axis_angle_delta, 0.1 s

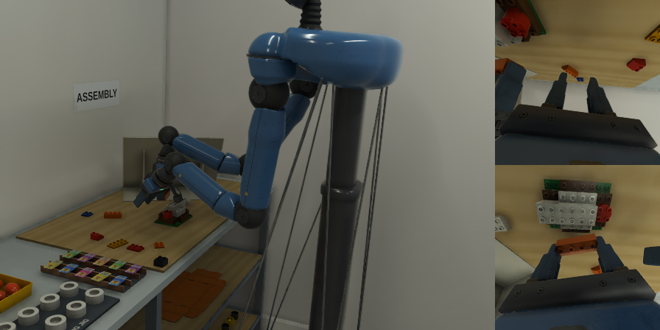R 550 -43 107, 7 1 -100, -22 98 0, 63. L 554 97 118, 65 -16 -74, 24 97 0, 37. Base. Camera -324 1534 690, 32 -92 -25, -94 -34 6

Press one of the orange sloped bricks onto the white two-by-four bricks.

right position: -0.8 -0.1 -0.2; rotation: 0.03 -0.06 -1.00 10.0; gripper: 5.3
left position: 0.0 0.0 0.0; rotation: 0.56 -0.01 -0.83 0.1
base: 0.0 0.0 0.0
